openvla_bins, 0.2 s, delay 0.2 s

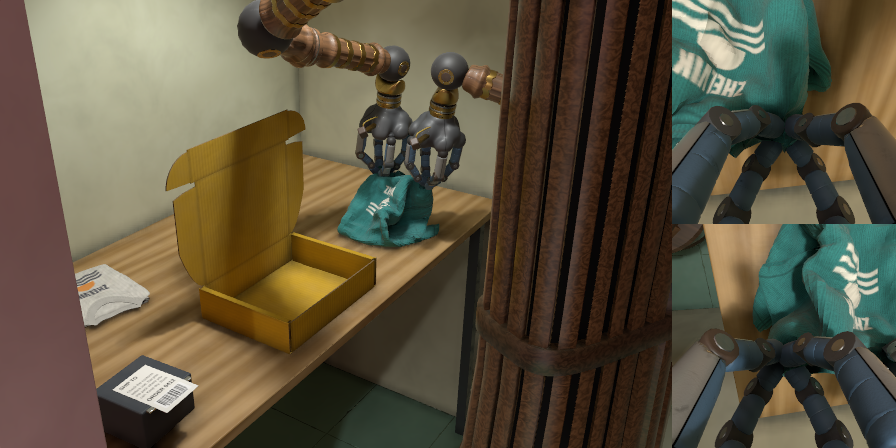R 221 -103 1789, -10 82 56, -17 -57 80, 4, tips 0 -13 175, 8 -2 172, -1 11 174, -13 1 175. L 116 -138 1893, -6 84 54, -98 5 -18, 9, tips 0 14 175, 13 1 175, 0 -14 175, -13 1 175. Base. Camera 829, -1 -90 -43

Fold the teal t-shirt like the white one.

125 117 124 131 127 130 0 128 128 128 128 128 128 128 128 128 128 128 128 121 121 122 131 127 130 0 128 128 128 128 128 128 128 128 128 128 128 128 128 128 128
